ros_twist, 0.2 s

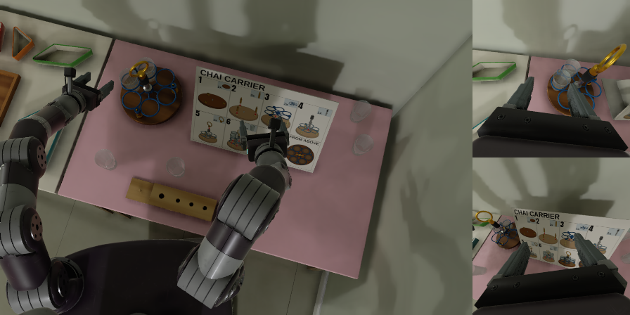R 428 -327 343, 78 4 -63, 4 -100 -1, 88. L 651 140 193, 69 -34 -64, -43 -90 0, 66. Base. Camera 48 -238 1510, 25 -1 -97, -7 -100 0

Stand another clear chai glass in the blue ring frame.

right_twist: {linear: {x: -0.051, y: -0.179, z: -0.117}, angular: {x: 0.04, y: 0.00, z: -0.20}}
right_gripper: {position: 0.088}
left_twist: {linear: {x: -0.084, y: 0.148, z: 0.113}, angular: {x: -0.01, y: -0.02, z: 0.38}}
left_gripper: {position: 0.066}
cmd_vel: {linear: {x: 0.000, y: 0.000}, angular: {z: 0.00}}
